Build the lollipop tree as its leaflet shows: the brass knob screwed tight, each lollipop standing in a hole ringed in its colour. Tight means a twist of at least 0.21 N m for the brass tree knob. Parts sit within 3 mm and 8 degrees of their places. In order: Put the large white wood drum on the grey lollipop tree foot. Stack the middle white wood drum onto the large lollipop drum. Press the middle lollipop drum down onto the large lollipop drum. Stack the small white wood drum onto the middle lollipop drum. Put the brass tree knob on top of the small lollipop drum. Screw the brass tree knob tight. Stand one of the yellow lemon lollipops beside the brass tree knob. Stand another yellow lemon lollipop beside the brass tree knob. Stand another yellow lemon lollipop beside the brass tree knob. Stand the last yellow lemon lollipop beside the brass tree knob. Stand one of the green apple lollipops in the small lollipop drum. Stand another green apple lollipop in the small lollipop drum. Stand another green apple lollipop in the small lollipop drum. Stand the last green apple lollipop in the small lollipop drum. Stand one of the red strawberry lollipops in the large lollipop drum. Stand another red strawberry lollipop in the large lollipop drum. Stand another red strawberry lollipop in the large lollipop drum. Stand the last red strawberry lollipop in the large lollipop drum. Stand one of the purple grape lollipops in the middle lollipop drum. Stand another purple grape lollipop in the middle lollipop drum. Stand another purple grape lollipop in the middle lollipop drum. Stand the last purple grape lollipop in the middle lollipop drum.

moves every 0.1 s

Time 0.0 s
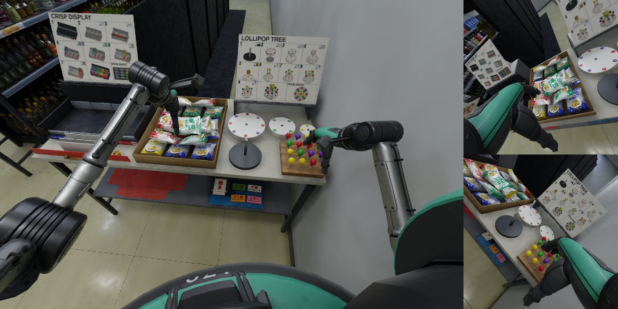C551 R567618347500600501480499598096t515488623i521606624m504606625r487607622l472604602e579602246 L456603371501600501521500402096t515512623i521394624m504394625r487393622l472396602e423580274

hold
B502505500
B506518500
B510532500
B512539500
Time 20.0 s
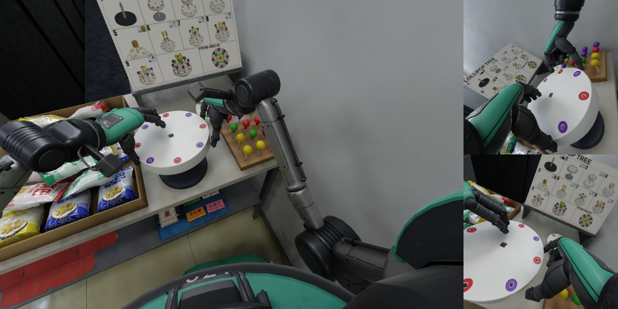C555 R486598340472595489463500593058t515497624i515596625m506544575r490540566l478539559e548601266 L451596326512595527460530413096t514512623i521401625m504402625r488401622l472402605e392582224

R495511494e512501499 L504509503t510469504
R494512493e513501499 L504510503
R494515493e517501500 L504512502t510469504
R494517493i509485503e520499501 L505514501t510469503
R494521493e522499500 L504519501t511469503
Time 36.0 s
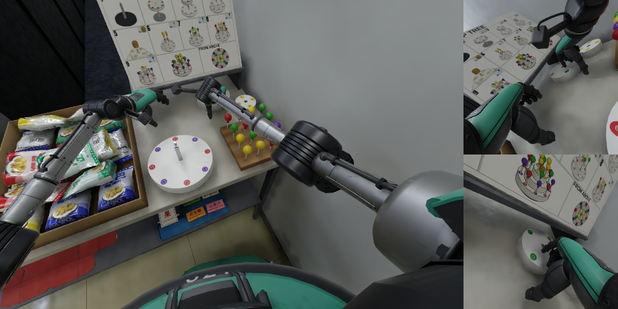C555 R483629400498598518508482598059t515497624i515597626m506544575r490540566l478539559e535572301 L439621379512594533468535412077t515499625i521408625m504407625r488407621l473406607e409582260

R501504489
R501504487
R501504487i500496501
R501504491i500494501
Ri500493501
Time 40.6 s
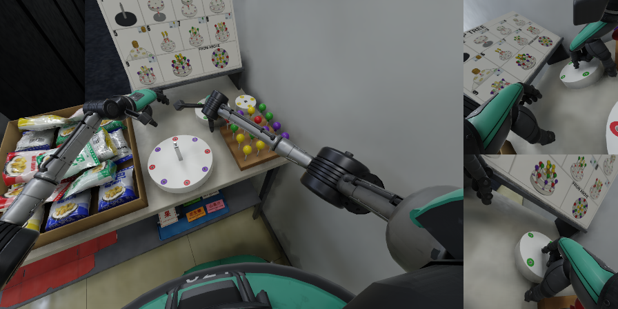C555 R484630385495598517499483599060t515494624i515594627m506544575r490540566l478539559e551583295 L439621379512594533468535412077t515499625i521408625m504407625r488407621l473406607e409582260

R500489501i500501499
R500486500i500504499
R500489500i500508498
Ri500510497
Ri499510497
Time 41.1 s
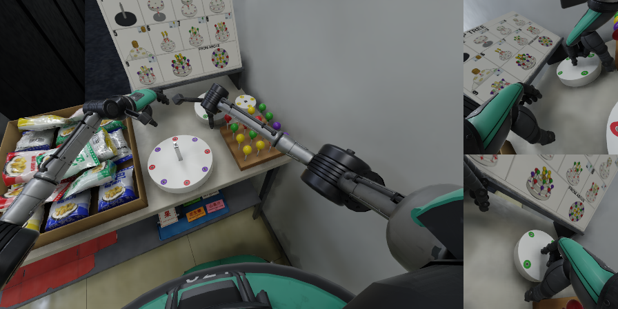C555 R484626385495599516499484599060t515494624i516594627m506544575r490540566l478539559e551582296 L439621379512594533468535412077t515499625i521408625m504407625r488407621l473406607e409582260

Ri499510496
Ri499510496
Ri500509496
Ri500509495
Ri500510495
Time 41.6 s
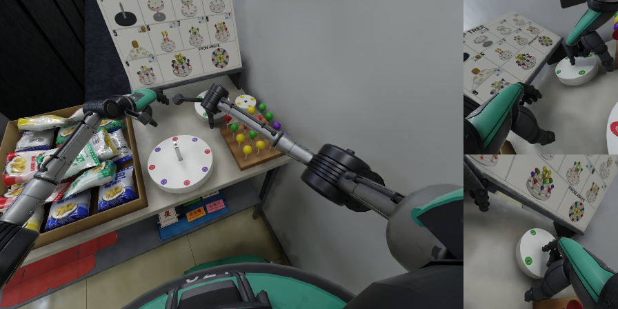C555 R484625385495599516499484599064t515494624i515603624m506544575r490540566l478539559e551582296 L439621379512594533468535412077t515499625i521408625m504407625r488407621l473406607e409582260

Ri500508495
Ri500499501
Ri500494503
Ri500492504
hold
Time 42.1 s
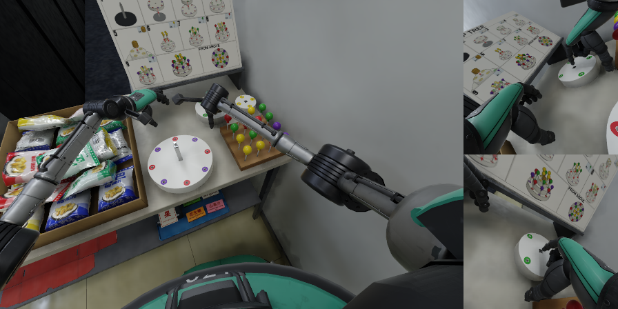C555 R484625385495599516499484599063t515494624i515601625m506544575r490540566l478539559e551582296 L439621379512594533468535412077t515499625i521408625m504407625r488407621l473406607e409582260

Re496504496
R499499499e489511489
Re483514484
Re480514482
R500499500e478512481
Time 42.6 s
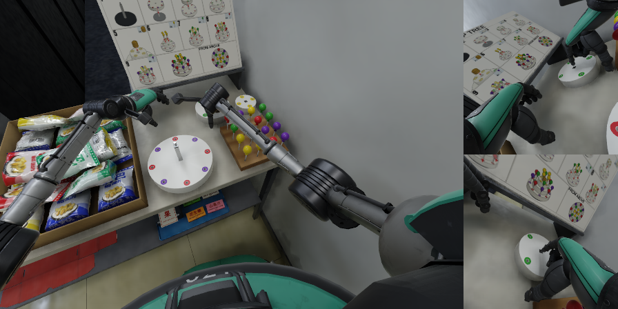C555 R484625385495599516499484599063t515494624i515600625m506544575r490540566l478539559e545587290 L439621379512594533468535412077t515499625i521408625m504407625r488407621l473406607e409582260

Re476510481
Re475508482
Re474505483
R500500500
Re492500495
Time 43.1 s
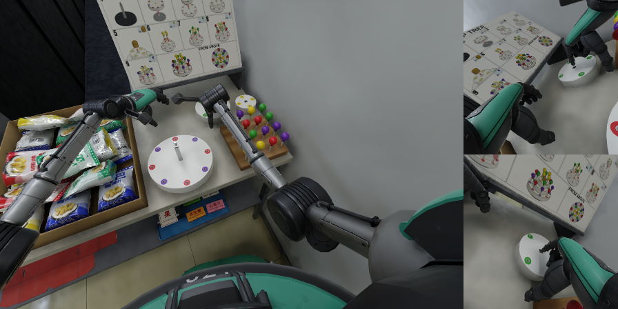C555 R484625385495599516499484599063t515494624i515600625m506544575r490540566l478539559e534591282 L439621379512594533468535412077t515499625i521408625m504407625r488407621l473406607e410582260

hold
hold
R500500500500500500500
R500498500t500503500i500497500 L500498500t500498500i500502500m500503500r500503500l500502501
R501492501t500506501i500495501m500500499r500500499e506499505 L502490501t500496500i500505500m500505500r500505500l500504501
R504486503499499501500t500502500i500498500e512498510 L507483503500501500500t500496500m500505500r500505500
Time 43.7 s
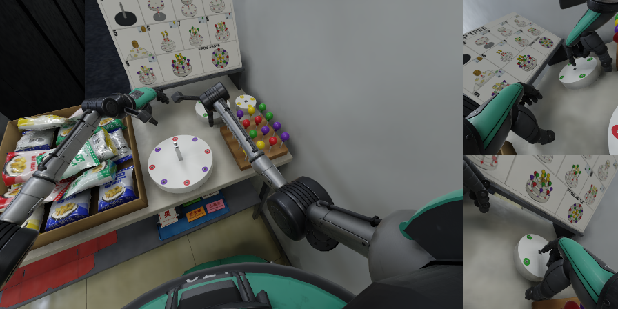C555 R484623385495599516499484599057t515497625i515596626m506544574r490540566l478539559e534590282 L439618379512594533468535412071t515496624i521411625m504411625r488411621l473409608e409581260

R511489509497498504500e517495515 L522490508501503500500t500496500i500504500m500504500l500503501
R518497516495497507500e522492518 L538501515502505499500t500493500i500503500m500502500r500502500
R524503522493495509500m500500501e527488523 L548507520502505499500t500499500i500501500
R527506524492494511500e529484525 L550509521502506499500t500495500i500503500m500502500
R527506524492495511500l500500501e527481525 L550508520502506499500t500501500i501500500m499500500
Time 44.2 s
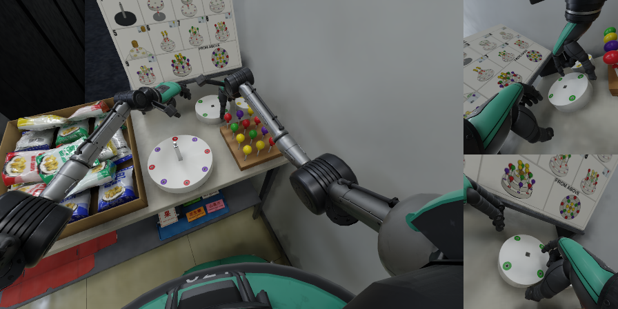C555 R494623394480598504493494600058t515497624i515597625m506544575r490540566l478539559e545585292 L461620388517592534460538417061t515491625i521415625m504414625r488413621l473411609e420580269

R525505522493496510500e522478523 L545507519502505499500i500499500m499500500
R520505517494496508500e513482517 L535507514502504500500i500499500m500499500
R514504512496497506500e505487511 L522505509502503500500
R506504505e500494505 L510504504
R502501502 L503501501
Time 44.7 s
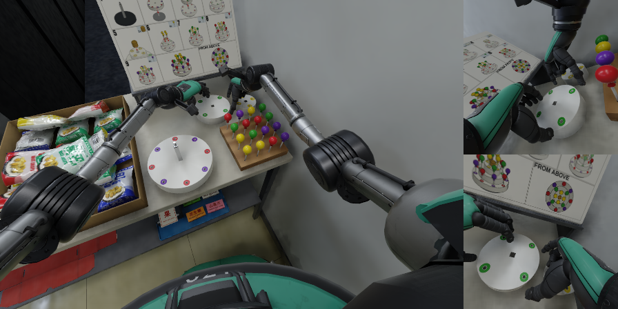C555 R501626401470595496488501599059t515497624i515597625m506544575r490540566l478539560e551577300 L474623394519592535456540420064t515492625i521414625m504414625r488413621l473411609e433575278

hold
hold
hold
R500505500501501500500 L499505499
R500509500501502500500 L498511498
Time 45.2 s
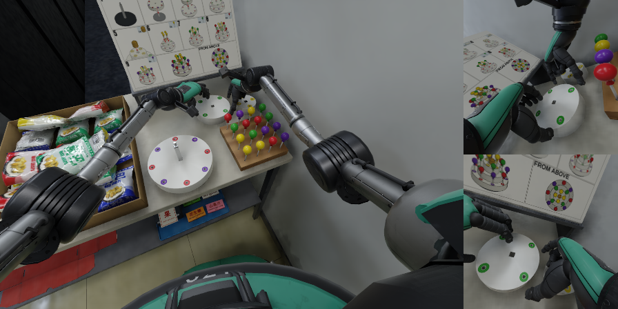C555 R501627401470595497489500599059t515497624i515597625m506544575r490540566l478539560e551577300 L474624393519592535456540420064t515492625i521414625m504414625r488413621l473411609e433576277

R499511500 L499513498
R499509500 L500511499
R498506499 L502508501
R497504498 L502505503
R494502496 L504501505
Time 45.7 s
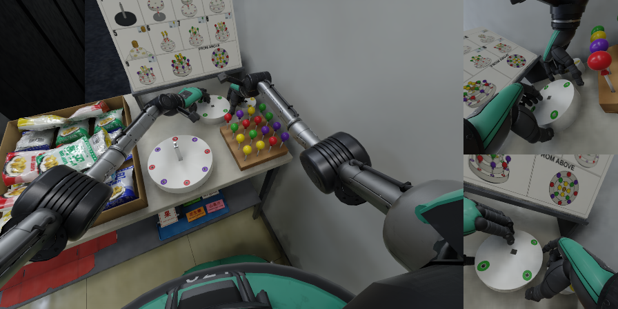C555 R500631401470595497490500599059t515497624i515597625m506544575r490540566l478539560e550578299 L474629394519592535456540420064t515493624i521414625m504414625r488413621l473411609e436575278

R493501495500499500500 L506499506501500499500
R494500495500498500500 L507498505
R494500496 L507498504501499499500
R495500497i503495501 Lt502494500
Ri504493502 Lt503491501
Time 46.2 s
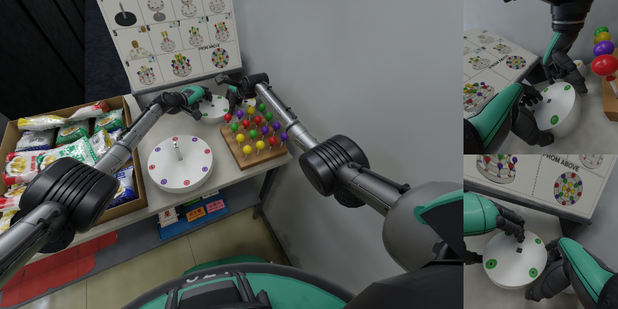C555 R499631399470595497489500599062t515497624i512603623m506544575r490540566l478539560e549579299 L476629396520591536457541420071t512500624i521414625m504414625r488413621l473411609e440573281

Ri505491502 Lt504489501
Ri505490503 L503499501t504488501
R496499498500498501500i506489503 Lt505486501
Ri506488503 Lt505485501
Ri506486504 Lt505483500
R496499497i506485504 L503498500t505482500
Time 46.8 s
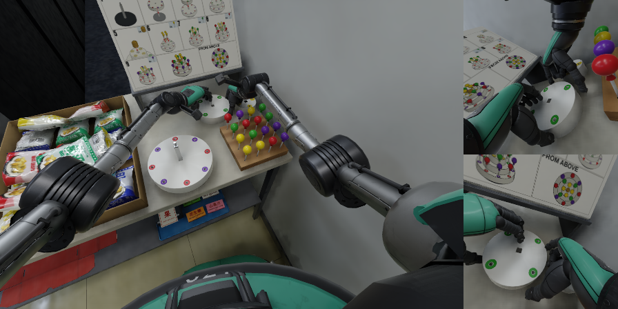C555 R499631399470595497489499599061t515497624i513602624m506544575r490540566l478539560e550579299 L476629396519591536457541419071t513500624i521414625m504414625r488413621l473411609e440573281

R496492496i506484504 L503490499t506481500
R496483495i507484503 L504481498t506481500
R497473492i507484503 L504470495t506480500
R498466489i506484503e518500500 L505463492t506479500
R498461486i506485503e520498502 L506457490t507478500
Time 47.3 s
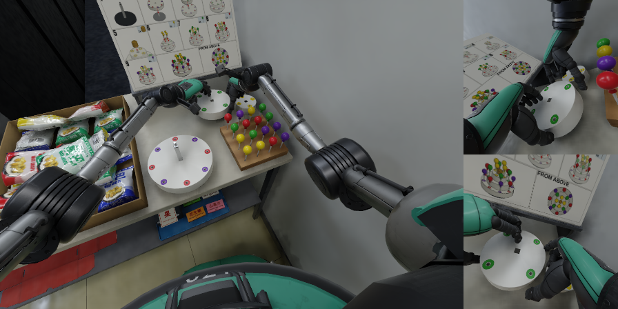C555 R500621398470595498490499599059t515497624i515598625m506544575r490540566l478539560e554580298 L476619393519591536457541420069t513498624i521414625m504414625r488413621l473411609e432576277

R498457485 L506455489t507477499e479501494
R496457483i506485502 L505453487t507477499e480499494
R494458480i505485502 L503455483t507476499
R490464472 L499461475
R486472464 L495470468t508476499
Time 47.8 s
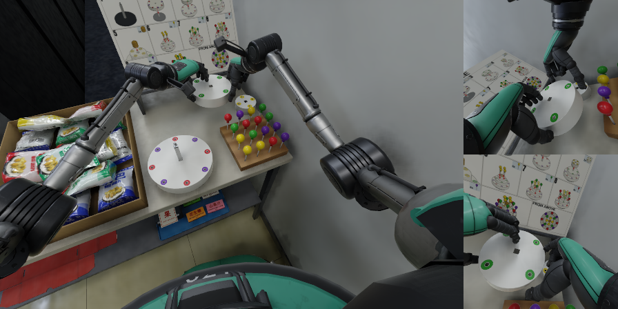C555 R500600389470595498490499600058t515496624i515596626m506544575r490540566l478539560e561580297 L475598384520591536457541420066t514495624i521414625m504414625r488413621l473411609e421577272

R482483458499496500500 L491480462500499499500
R480489456499495500500i505487502 L489488459500498499500t508477498
R478494455 L488492458t507477498
R478494454499496501500 L488493458501499499500
R478495453499495501500 L487493458501499499500t507478498
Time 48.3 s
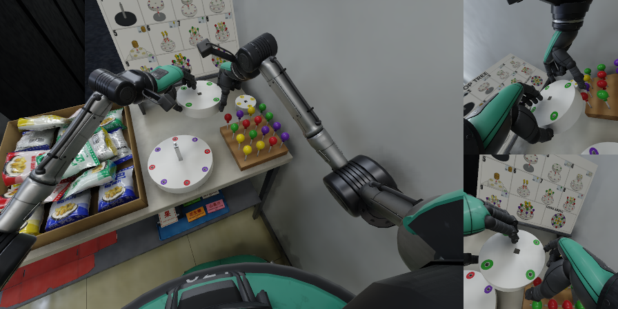C555 R492594369470595498489499599059t515496624i515596626m506544575r490540566l478539560e563586291 L468592363519591537458541419064t515492624i521414625m504414625r488413621l473411609e407583256

R478495453 L488493458500499499500
R477495454 L488493458500499499500
R477495454499495501500 L487494458500499499500
R478495454 L487494459500499499500
R480495454499495500500i506487501 L488494460500498499500t507479498
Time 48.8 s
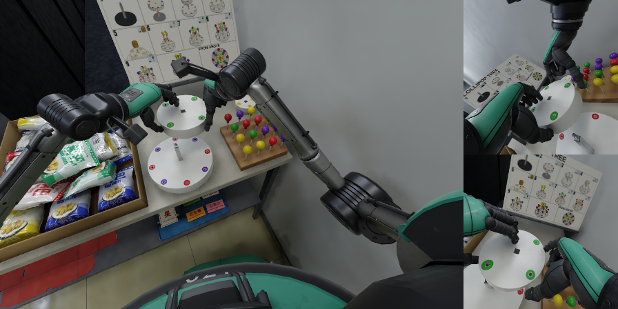C555 R484592348470595497486499599059t515496624i515597626m506544575r490540566l478539560e562592284 L459590341518591537460541418064t515492624i521414625m504414625r488413621l473411609e395582237

R481498459 L491497465
R484503466 L493502471
R488509478499496501500 L497508483
R492512487 L500511493
R495510493i505485503 L502508499
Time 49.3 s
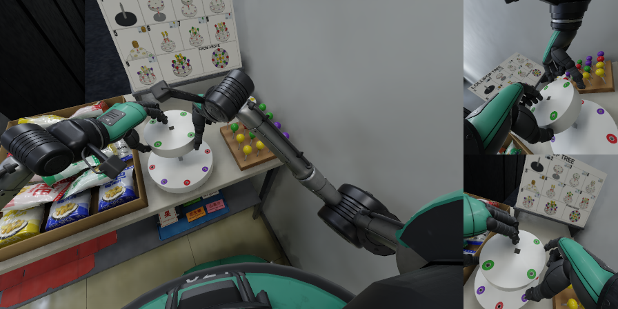C555 R478594335470595497485499599060t515496624i515598624m506544575r490540566l478539560e561595280 L454592328517591537461540417064t515492624i521414625m504414625r488413621l473411609e388578224

L503503501
Ri505484503
hold
Lt507479499
Ri506483502
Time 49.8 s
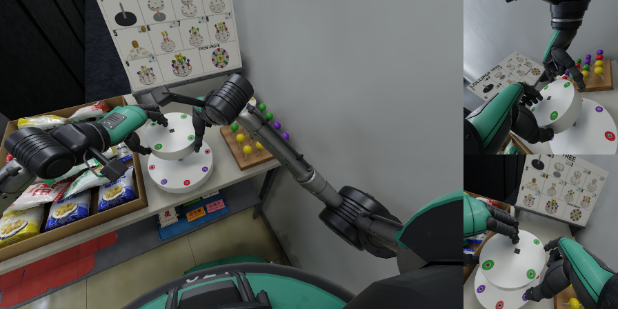C555 R478595335470595496485499599059t515496624i515598625m506544575r490540566l478539560e561595279 L454593328517592536461540417064t515493624i521414625m504414625r488413621l473411609e388578223

R495500495
R495503494e502499501 L503501499
R494506492 L502504497502499498500
R494508492i505484502 L502507498t507478498
R494509492 L502508499
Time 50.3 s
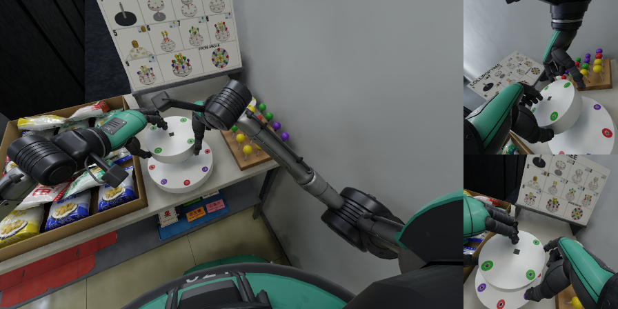C555 R478598334470595496485499599059t515496624i515596625m506544575r490540566l478539560e562595278 L454596327518591537462541417065t515493625i521414625m504414625r488413621l473411609e388578221

R495510494 L503509500501500499500
R495511495 L504509501
R496513495i505485503 L504510501t506478498
R496514495 L503512501
R496517495 L503516501
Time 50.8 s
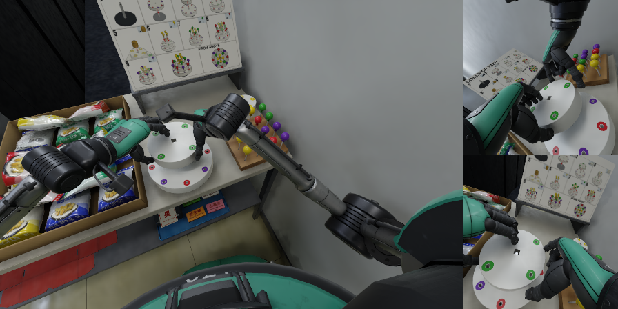C555 R478604334470595496485499599059t515496624i515597626m506544575r490540566l478539560e564597276 L454603327518591537461541417064t515492625i521414625m504414625r488413621l473411609e389579219

R496520495499496500500 L503518501501499499500
R496524495 L503521500
R496525496500496501500i505483502 L503523500501498499500t506480498
R497521496500496501500 L503520500
R497515495 L503514501t506481498
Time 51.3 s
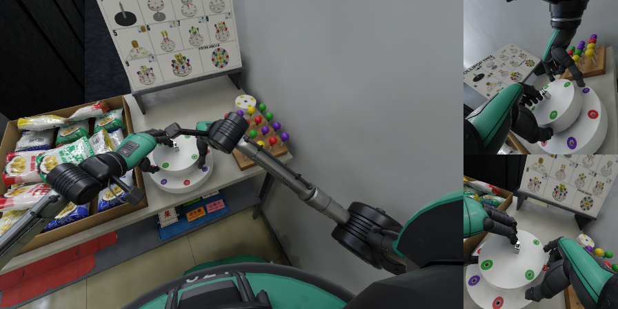C555 R478615334471596496483499598058t515496624i515596626m506544575r490540566l478539560e567598272 L454614326517591537463541417062t515490624i521414625m504414625r488413621l473411609e392582216

R496511495 L503509501t506482498
R496508495i505485501 L503506500t507483498
R500504498 L501502495
R504502500500498500500i505486501 L498499491t507485499
R506500501500499500500 L496499489500500500500t506488499
